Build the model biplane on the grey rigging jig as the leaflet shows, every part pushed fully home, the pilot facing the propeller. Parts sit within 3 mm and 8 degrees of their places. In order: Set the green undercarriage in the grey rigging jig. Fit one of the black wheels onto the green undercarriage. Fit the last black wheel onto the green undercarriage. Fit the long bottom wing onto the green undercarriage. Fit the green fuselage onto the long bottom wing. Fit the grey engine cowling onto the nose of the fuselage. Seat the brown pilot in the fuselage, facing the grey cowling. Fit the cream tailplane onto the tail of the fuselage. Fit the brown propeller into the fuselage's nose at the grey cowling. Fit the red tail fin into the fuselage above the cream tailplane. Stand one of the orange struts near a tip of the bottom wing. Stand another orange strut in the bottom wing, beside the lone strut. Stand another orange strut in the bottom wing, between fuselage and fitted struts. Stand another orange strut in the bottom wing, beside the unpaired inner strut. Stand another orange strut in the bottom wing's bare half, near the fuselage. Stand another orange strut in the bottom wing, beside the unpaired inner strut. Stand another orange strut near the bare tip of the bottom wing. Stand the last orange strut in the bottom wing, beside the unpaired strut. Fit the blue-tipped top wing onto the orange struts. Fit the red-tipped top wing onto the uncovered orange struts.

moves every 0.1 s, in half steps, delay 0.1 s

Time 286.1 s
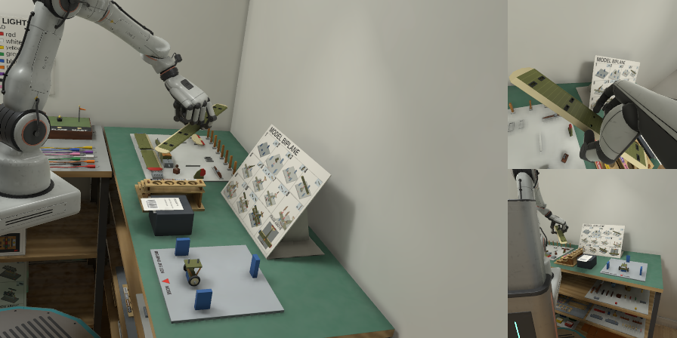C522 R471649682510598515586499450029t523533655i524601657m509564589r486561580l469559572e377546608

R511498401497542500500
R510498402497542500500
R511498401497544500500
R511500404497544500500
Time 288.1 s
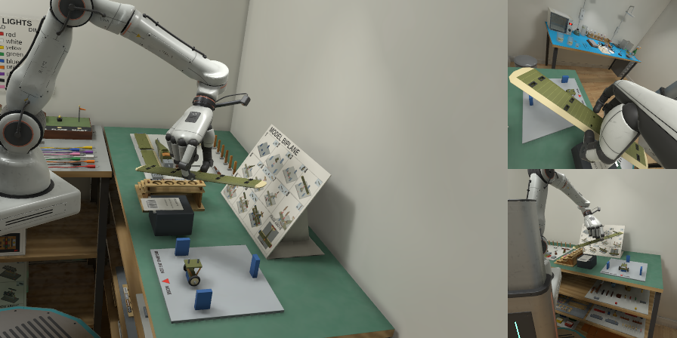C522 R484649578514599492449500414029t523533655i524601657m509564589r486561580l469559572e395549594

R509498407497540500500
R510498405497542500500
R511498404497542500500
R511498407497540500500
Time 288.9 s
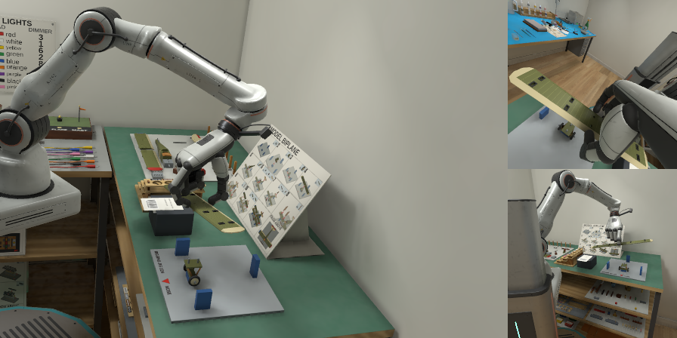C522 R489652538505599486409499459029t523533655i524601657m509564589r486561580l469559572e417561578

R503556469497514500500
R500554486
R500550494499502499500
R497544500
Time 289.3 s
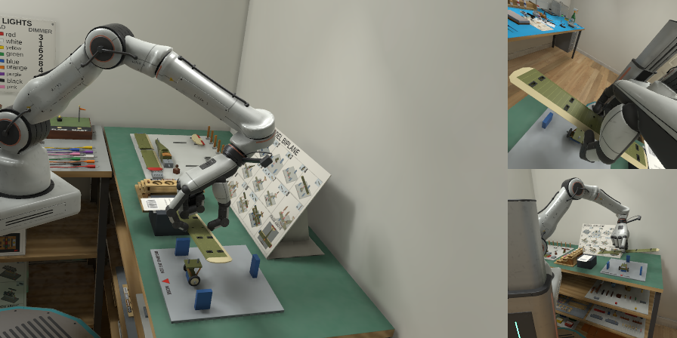C522 R490664531503599484405498468029t523533655i524601657m509564589r486561580l469559572e423567575

R497542500
R499540501
R499540501
R499538501
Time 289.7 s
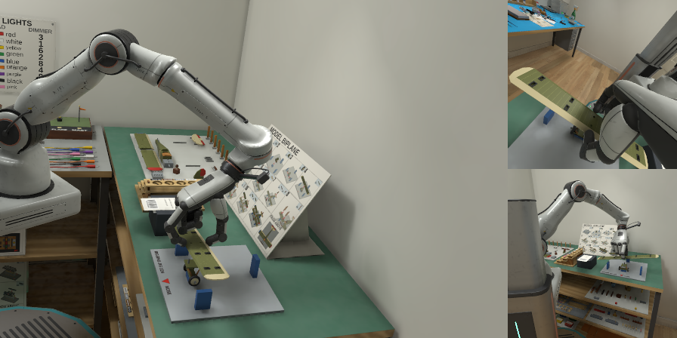C522 R490674531504599484405498468029t523533655i524601657m509564589r486561580l469559572e425570575

R499526501
R497510500
hold
hold
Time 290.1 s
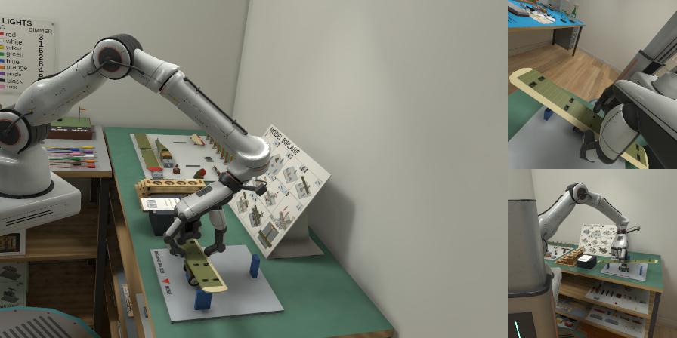C522 R490679531504599484405498468029t523533655i524601657m509564589r486561580l469559572e426571574

R499496501
hold
hold
R499498504
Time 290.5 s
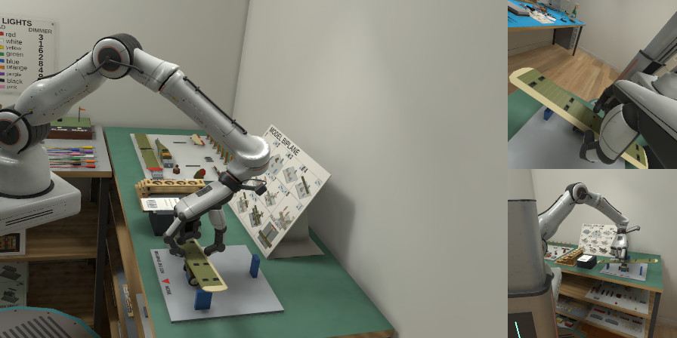C522 R490679531504599484405499468029t523533655i524601657m509564589r486561580l469559572e426571574

hold
hold
hold
hold
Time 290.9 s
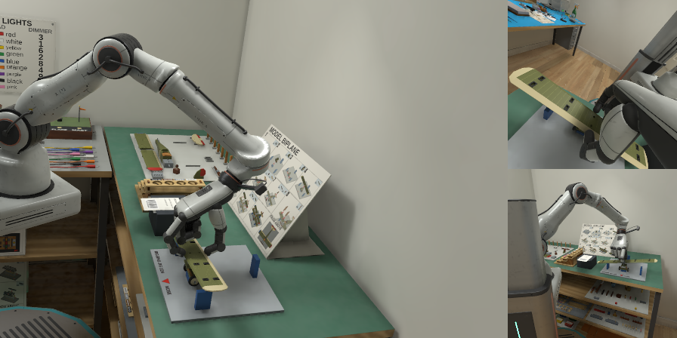C522 R490679532504599484405499468029t523533655i524601657m509564589r486561580l469559572e426571575

hold
hold
hold
hold
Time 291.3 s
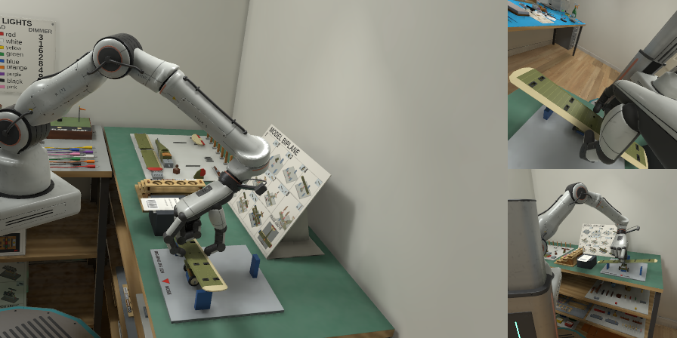C522 R490679532504599484405499468029t523533655i524601657m509564589r486561580l469559572e426571575

hold
R497498500503500500500
R497498500507498501500
R497498500511498503500
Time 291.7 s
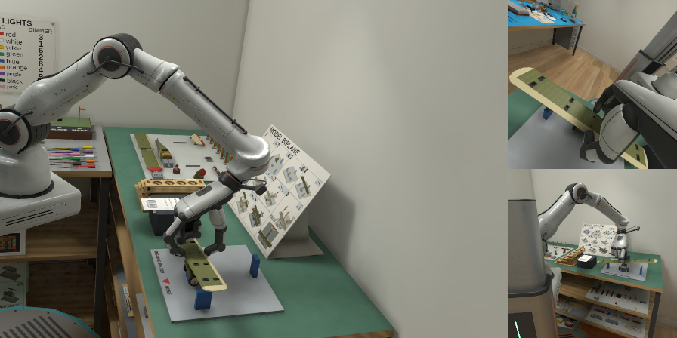C522 R490679532504599486405499468029t523533655i524601657m509564589r486561580l469559572e426571574

R499498499511500503500
R499500499510500504500
R497500500510498504500
R497500500510498504500
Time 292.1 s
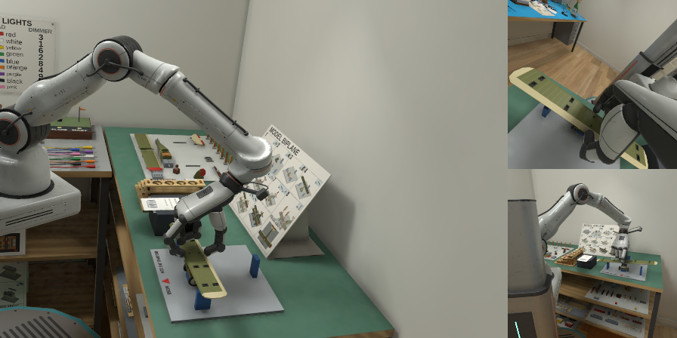C522 R490679532501600494406499467029t523533655i524601657m509564589r486561580l469559572e427573572

R499500499511498503500
R499502499508498503500
R497504500507500501500
hold
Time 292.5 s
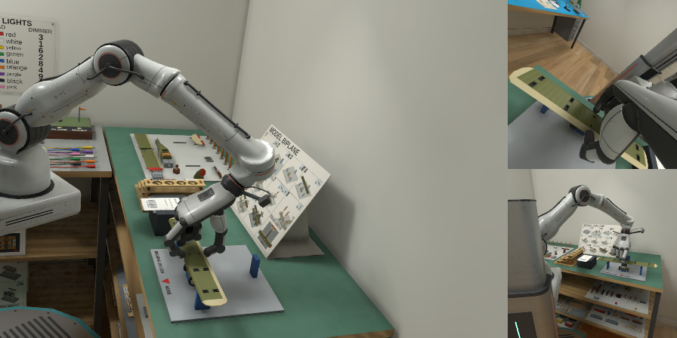C522 R490680532498600501406499466029t523533655i524601657m509564589r486561580l469559572e428575570

hold
hold
R497500500501500501500
R497502500
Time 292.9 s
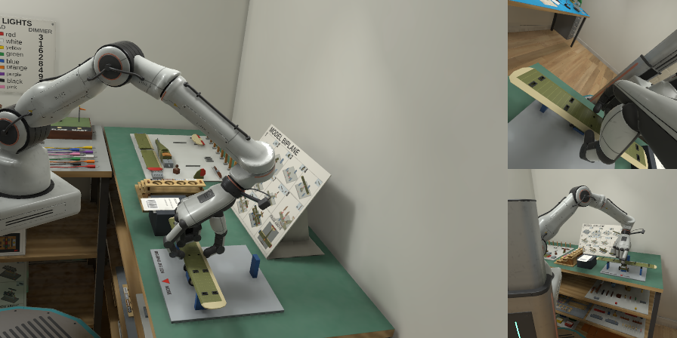C522 R490681532498600503406499466029t523533655i524601657m509564589r486561580l469559572e429575570

hold
R499498501
R499500501
R499502501
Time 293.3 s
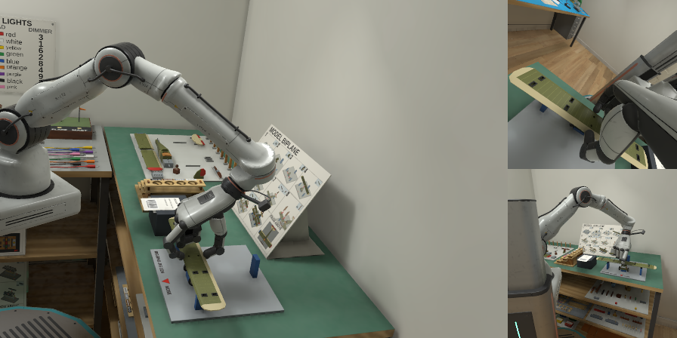C522 R490681532498600503406499466029t523533655i524601657m509564589r486561580l469559572e429575570

R499502501
hold
hold
R497498500
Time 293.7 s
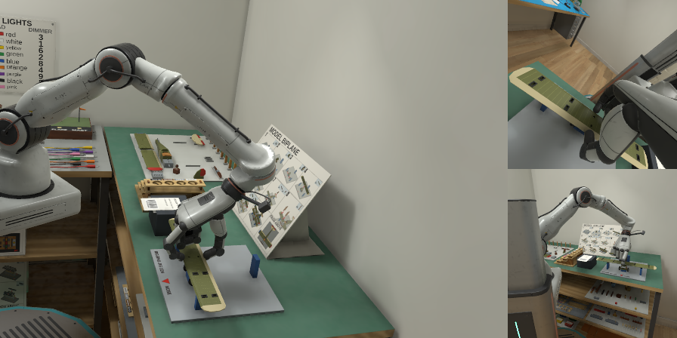C522 R490682532498600503406499466029t523533655i524601657m509564589r486561580l469559572e429576570

hold
hold
hold
R500504500
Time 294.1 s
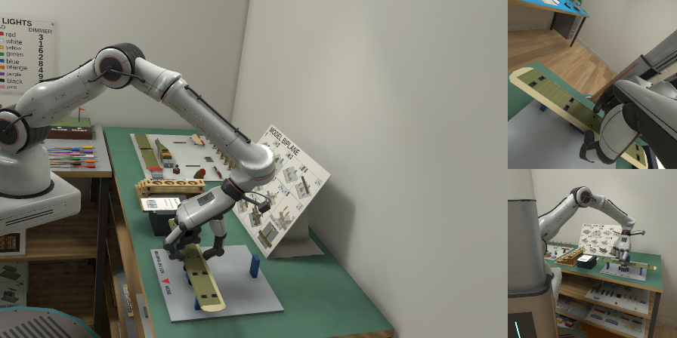C522 R490682532498600503406499466029t523533655i524601657m509564589r486561580l469559572e429576570

R500510500
R499512501
R496510501
R496506501
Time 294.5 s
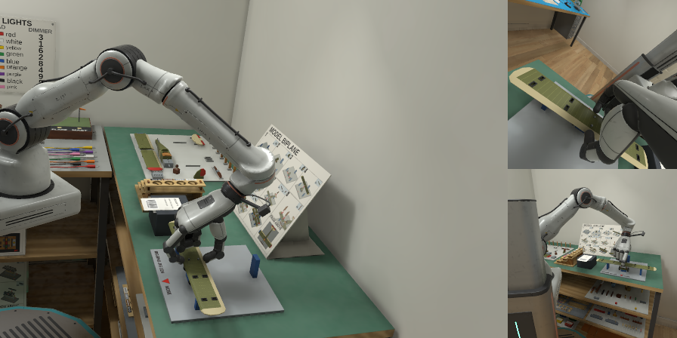C522 R490685532498600503406499466029t523532655i524600657m509564589r486561580l469559572e430577570

hold
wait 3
Rt500504500i500495499m500499501r500500501l500500501
Rt499502501i499498501m500498507r500498506l501499502
Rt498499503i499502504m500499508r500495508l501498506
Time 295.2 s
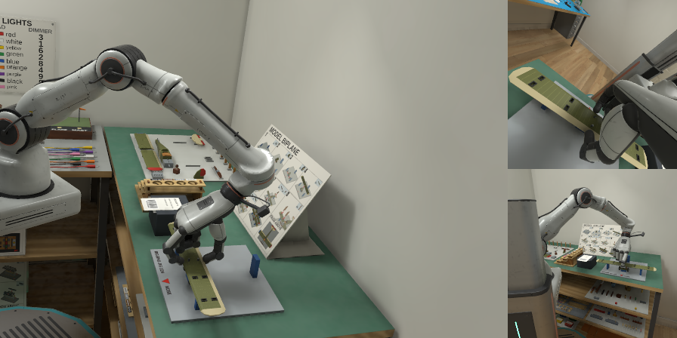C522 R490685532498600503406499466029t523532655i524600657m509563590r486561581l469559573e430576570

R499502501t499498502i499504504m500498511r500498506l501498506
Rm500499510
Rt499498502i499502502r500500503l500499502
Rl500500502
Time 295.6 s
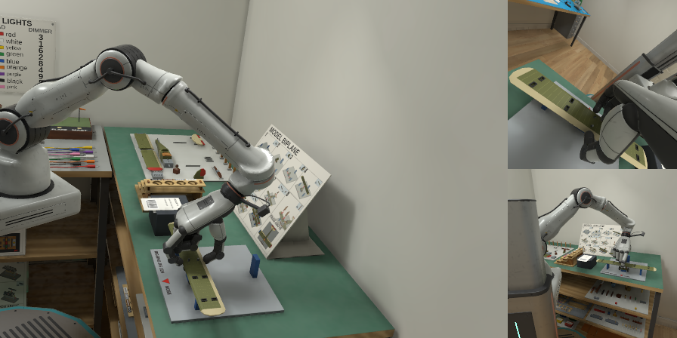C522 R490685532498600503406499466031t522530657i522604661m509561604r486558588l469557579e430577569

R497498500t499499502r500500503l500500502
R497496500t498499502i500500499r500500503l501500502
R499494501t499499502i500499499r500500503l500500502
R499494501t500500501l500500502
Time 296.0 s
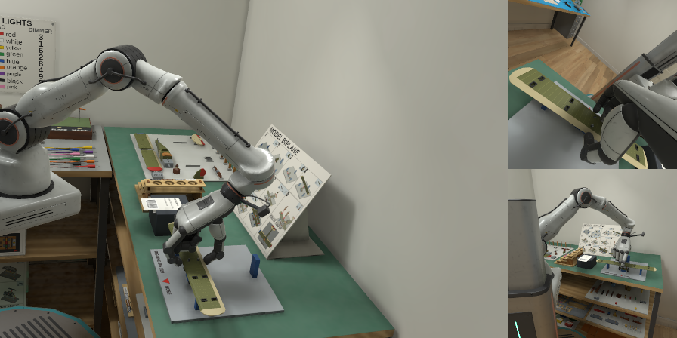C522 R490685532498600503406499466033t521528660i522604661m509561605r486557592l469556582e430576569

R499492501t501500500
R499492501t501501499l501499501
R499492501t501501499l501499501
hold
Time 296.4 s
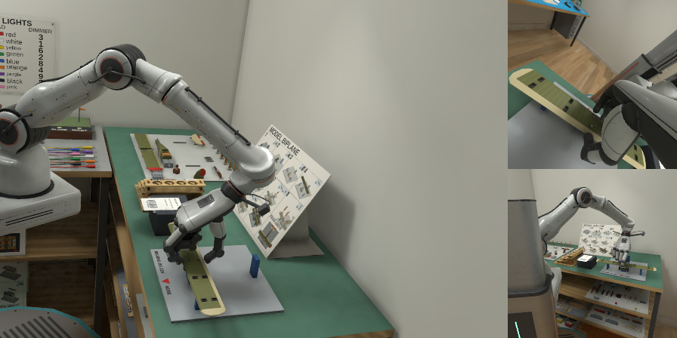C522 R490683532498600503406499466032t522529660i522604661m509561605r486557594l469556584e430576570

hold
hold
R497488500
R497474500
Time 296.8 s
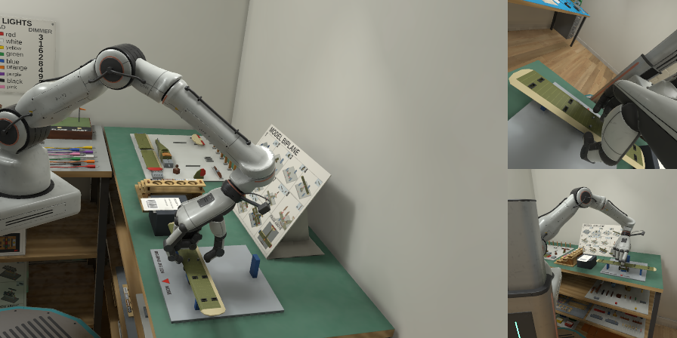C522 R490682532498600503406499466032t522530659i522604661m509561605r486557594l470556584e429576570

R497464500
R499462501
R499466501
R499474501
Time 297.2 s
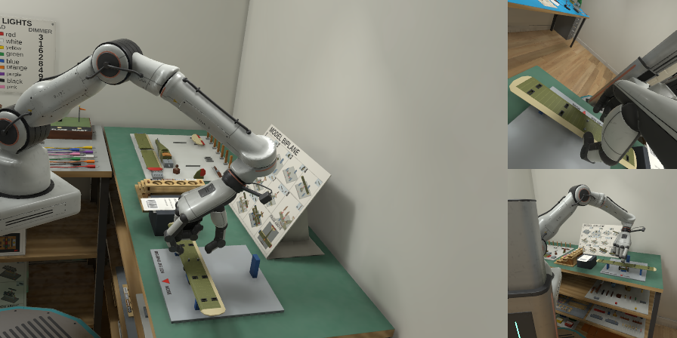C522 R490675533498600503406499466032t522530659i522604661m509561605r486557594l470556584e427573570

R499484499
hold
hold
R499500501
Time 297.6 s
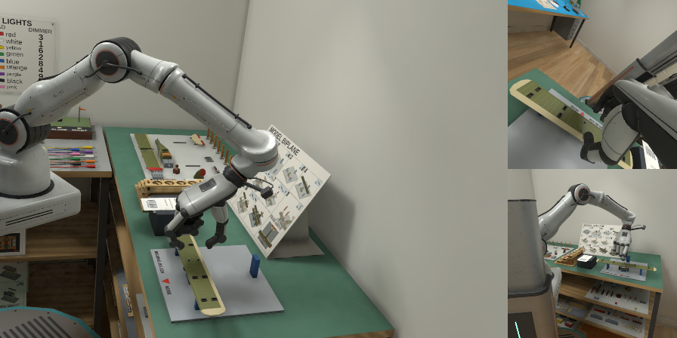C522 R490673532498600503406499466032t522530659i522604661m509561605r486557594l470556584e427573570

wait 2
Rt500499501i500502502m499500501
Rt501491509i501511511m499502516
Rt501477516i504527517m498515545
Rt501467514i510536512m499555564
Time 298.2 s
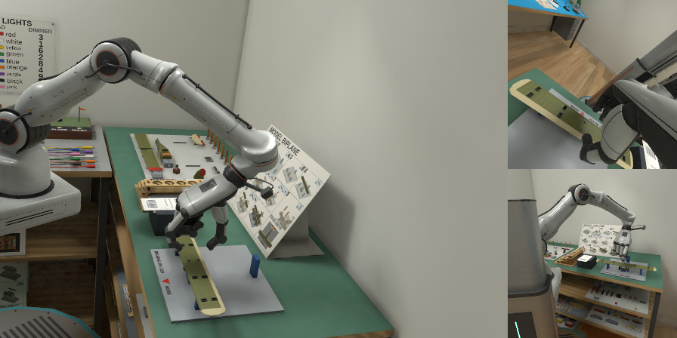C522 R490673532498600503406499466053t523518670i523620674m508564629r486557594l470556584e427573570

Rt497470506i509524504m501581550
Rt502481500i506509500m502567521
Rt500492499i503505499m501529501
Rt500495499m501509499
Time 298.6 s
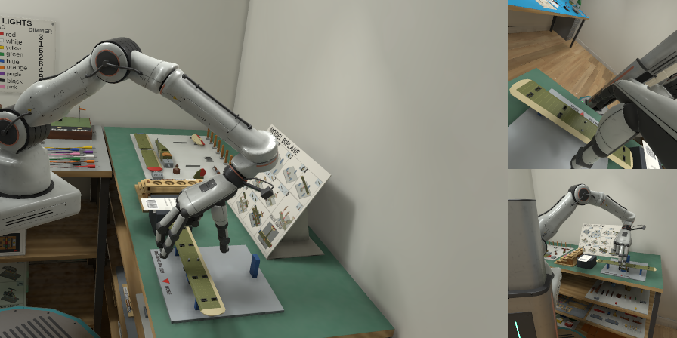C522 R490673532498600503406499466136t523487676i533646678m509646678r486557594l470556584e427573570

Ri501503499
hold
R497486503500498500500t499500500m500501500
R497464506
R493452521500490500500t500510501i500494500m500494500
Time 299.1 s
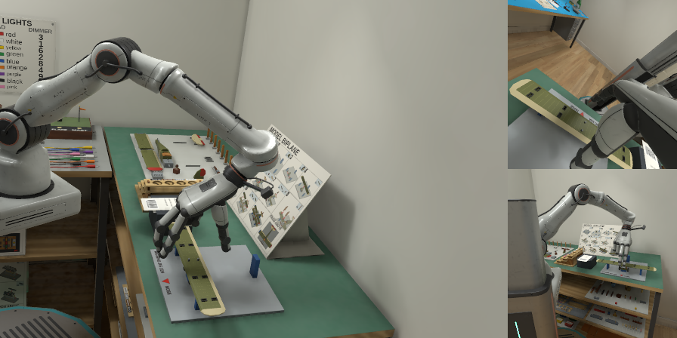C522 R490671533498600503406499465136t521484675i534647677m509649678r486557594l470556584e426571571

R487454547503478500500t500512501i500488500m500488500
R483468568503470500500t500511501i500488500m500488500
R480484576500466500500t500511500i500489500m500488500
R480496579501464501500t500513500i500487500m500488500
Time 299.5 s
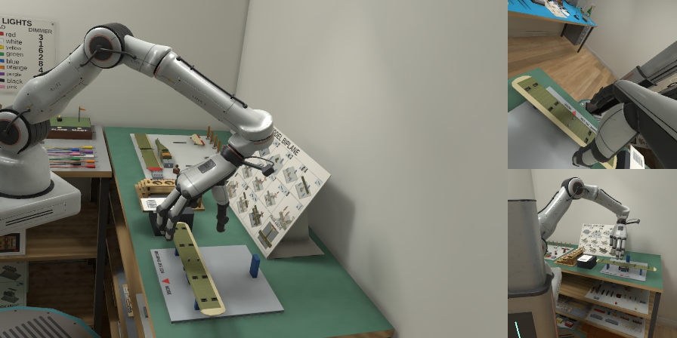C522 R487663543498600504414500449117t521497677i534634678m509636678r486557594l470556584e417562579

R480498579501464501500t500512500i500488500m500488500
R482498578501464501500t500512500i500488500m500488500
R480498579503462500500t500511500i500488500m500488500
R480498579503464500500t500510500i500488500m500488500
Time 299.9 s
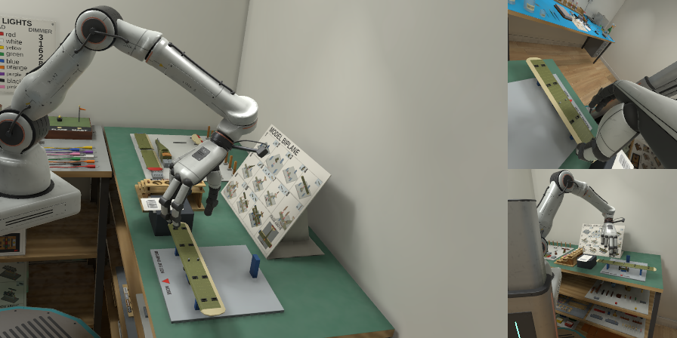C522 R483663561496600504432500427084t521514677i534617678m509620678r486557594l470556584e409555588

R479498581503464500500t500510500i500488500m500488500
R480498579503464500500t500509500i500489500m500488500
R482498578504464501500t500509500i500495500m500495500
R480498576504464501500t500508500i500497500m500495500
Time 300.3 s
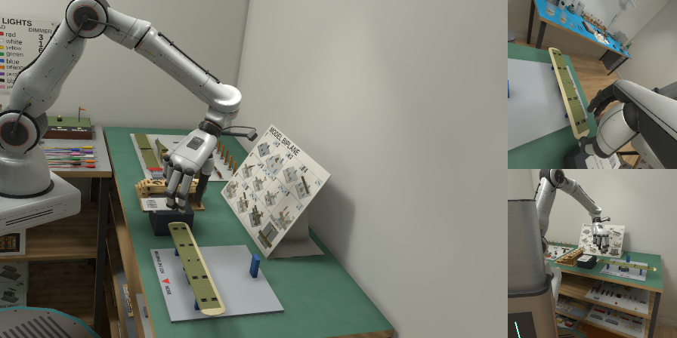C522 R479663578495600504455501411056t521526677i534602678m509604678r486557594l470556584e400551594

R480498579503464500500t500501500i500498500m500498500
R480498579503464500500t500503499i500495499m500495499r500500497l500500497
R480498579504464499500t500499500i499500500m499500500r500500501l500500501
R480498579506464500500t500504500i500499500m500499500r499500500l501500500
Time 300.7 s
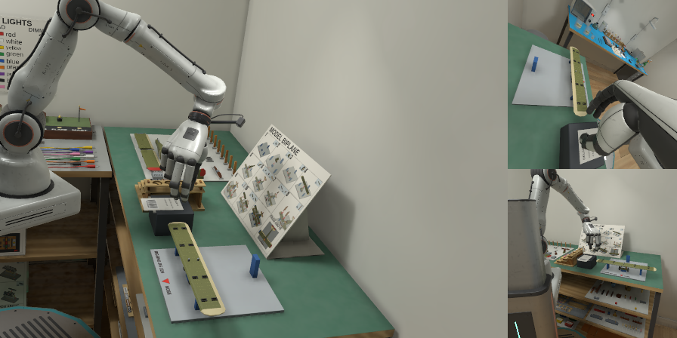C522 R474663595493600504482503402046t521531676i534598677m509600677r486557592l470556583e392548598

R480498576504464501500t500501501i500502501r500500502l501500502
R480498576503464500500t500502500i500499500m500499500r500500499
R482498578504464499500t499500500i500501500r500500501
R482498578506464500500
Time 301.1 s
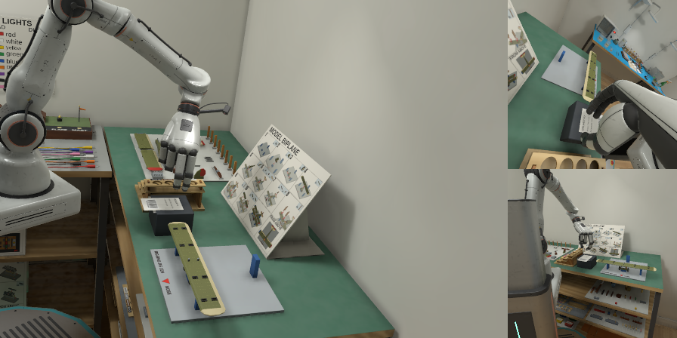C522 R470663613493600503510504401045t522533677i533599678m509600678r486557593l470556585e386547601

R480498576504464501500
R482498578503464500500m500501500
R480498576504464499500
R482498578506464500500
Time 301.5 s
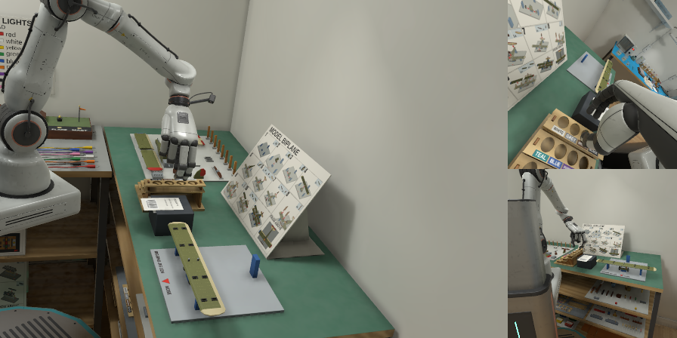C522 R466663630492600502537505407046t521533677i534600678m509600678r486557594l470556585e382546603

R482498578506464500500
R483498576504464501500t501500500
R480498576504464501500
R482498578506462500500
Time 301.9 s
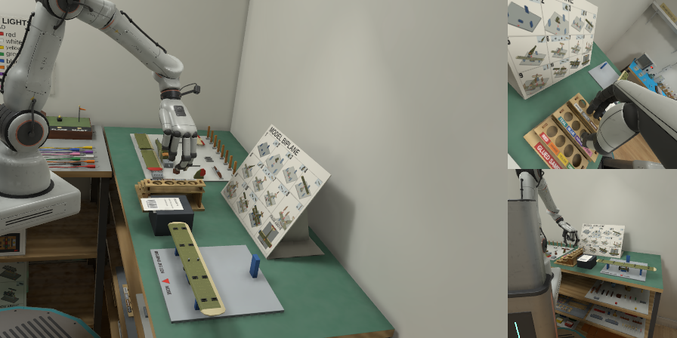C522 R462663647490600502561507421046t521533677i534600678m509601678r486557594l470556585e380546606

R482498578506462500500
R482498578506464500500
R482500578504464499500
R482500575504464499500
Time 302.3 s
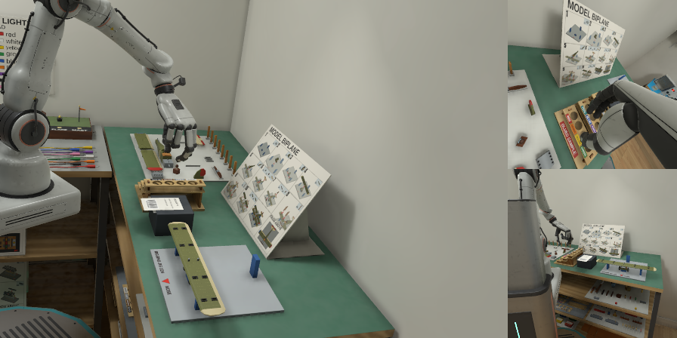C522 R457663665490600501581508442046t522533677i534600678m509601678r486557594l470556585e378546608

R483498576504464501500
R483498576504464501500
R482498578506464500500
R480498576506464500500
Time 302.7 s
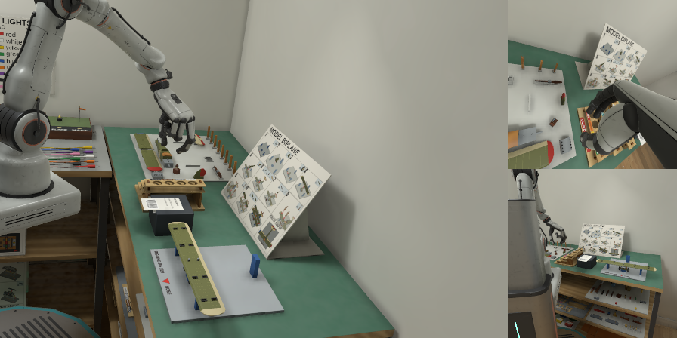C522 R453663682490599499594509466046t522533677i534600678m509601678r486557594l470556585e378547612

R482496575506464500500
R483498576506464500500
R483498576506464500500
R483498576504464501500
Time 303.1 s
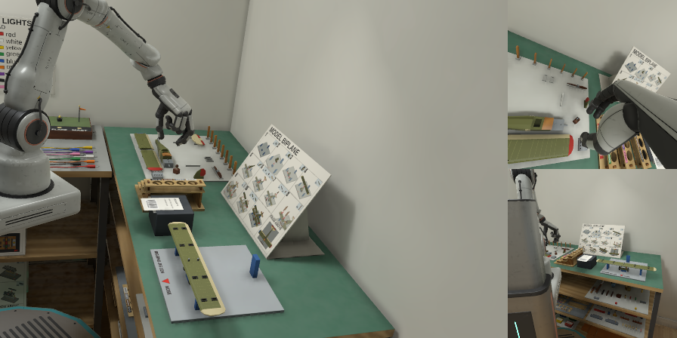C522 R449663699490600498599510494046t522533677i534600678m509601678r486557594l470556585e378549617

R483498576504464501500
R484506575506464500500
R484522569506466500500
R487538552506474500500
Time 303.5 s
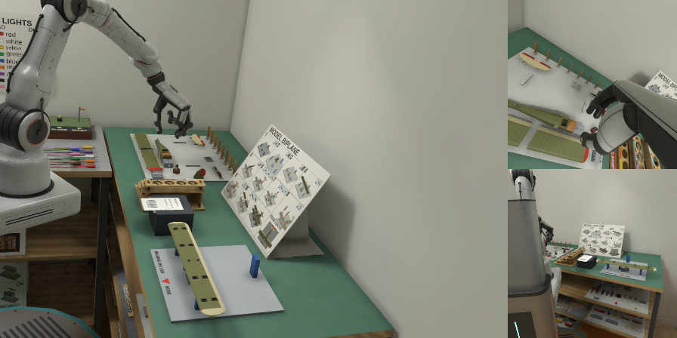C522 R445665716491600497597510522046t522533677i534600678m509601678r486557594l470556585e380552623

R493554533504484499500
R497558517503492500500
R500552506
R501534499
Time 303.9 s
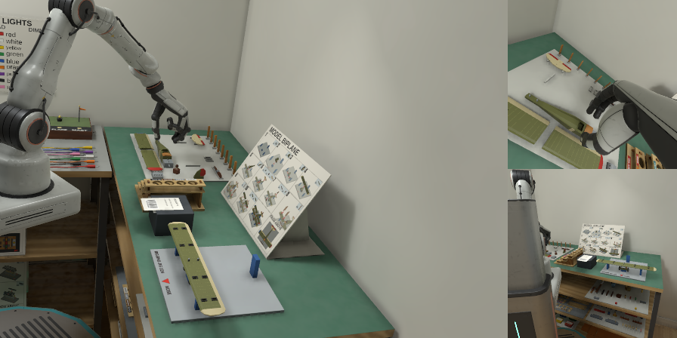C522 R443676723491600496594510533046t522533677i534600678m509601678r486557594l470556585e382556630

hold
R501502496503500500500
hold
hold
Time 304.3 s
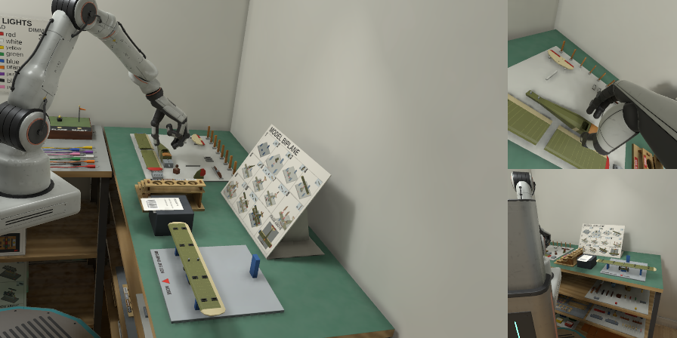C522 R443679723491600498594510533046t522533677i534600678m509601678r486557594l470556585e383556630

R503510497
R504524496499502499500
R504532496
R500530497
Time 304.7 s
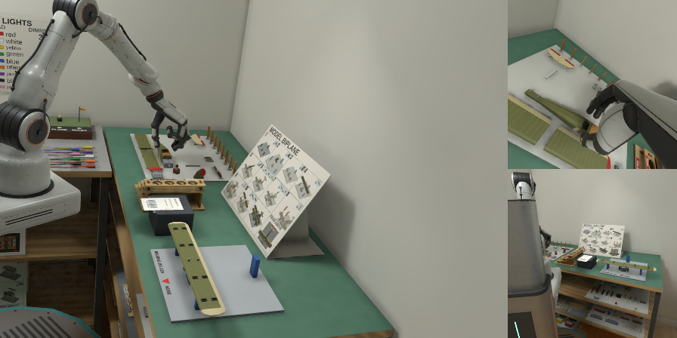C522 R444683723491600497594509532046t522533677i534600678m509601678r486557594l470556585e384558633

R499524496
R499516499
hold
R500502497
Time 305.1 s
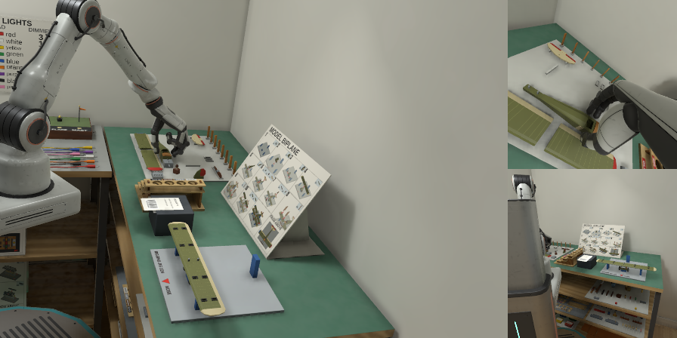C522 R444688723491600497594509532046t522533677i534600678m509601678r486557594l470556585e384559634

hold
Rt500505500i500495500m500496500
hold
Rt500505500i500495500m500496500
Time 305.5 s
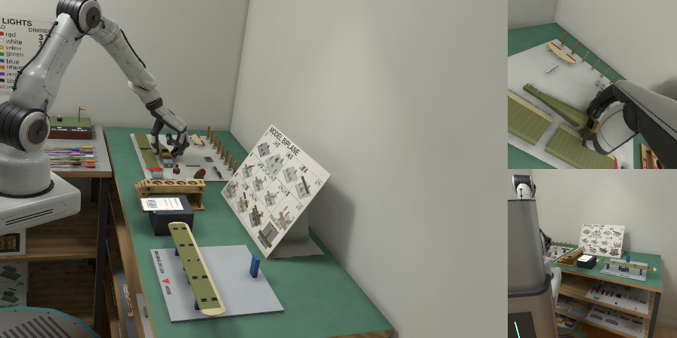C522 R444688723491600497594509532041t522536677i534597678m509598678r486557594l470556585e384559634

Rt500504500i500495500m500496500
Rt499504500i500495500m500496500
Rt499500500i500495500m500496500
Ri500500499m500496501
